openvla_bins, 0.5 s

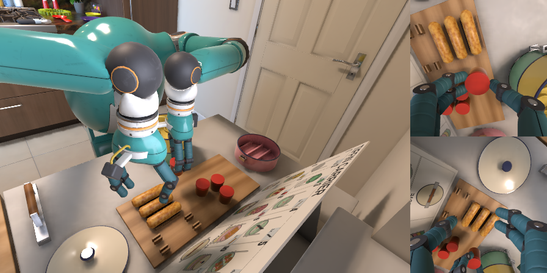R -121 105 416, -12 81 57, -97 -23 12, 59, tips 0 -43 146, 12 34 147, -12 33 147. L -72 62 556, -12 82 56, -38 -56 73, 32, tips 0 24 145, 12 -25 146, -12 -24 146. Camera 1283, 12 -81 -57

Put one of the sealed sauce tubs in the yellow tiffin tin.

128 128 128 128 128 128 92 128 134 127 128 126 128 128 126 128 106 48 153 125 151 145 34 128 128 128 128 128 128 128 128 128
